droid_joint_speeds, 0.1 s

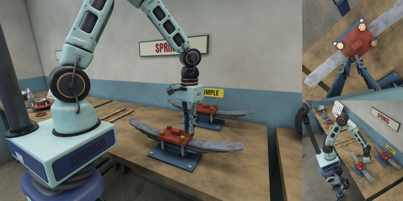R joints 22 26 -22 120 16 37 -31, 342 -269 124, 0 0 -100, 41 91 0, 18. Torso joints 380. Base. Camera -233 -484 431, 79 54 -29, 55 -83 -6

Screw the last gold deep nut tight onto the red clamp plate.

[-0.41, 0.09, -0.47, 0.01, 0.37, 0.06, 1.76, 1.00, 0.000, 0.000, 0.000, 0.00]
